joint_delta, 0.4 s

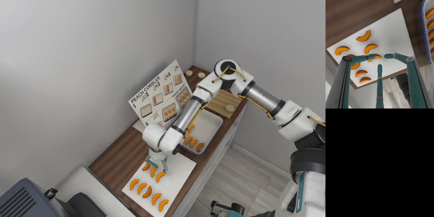R joints 107 20 -109 105 101 -74 -127, 549 13 79, -1 -1 -100, -88 -47 1, 32, tips 0 -23 199, 19 11 199, -20 12 199. Torso joints 344. Base. Camera 301 315 989, 36 -53 -77, -87 -48 -7

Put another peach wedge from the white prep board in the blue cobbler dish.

R480475497485482512520499t500501500i500500500m500500500 B500500500
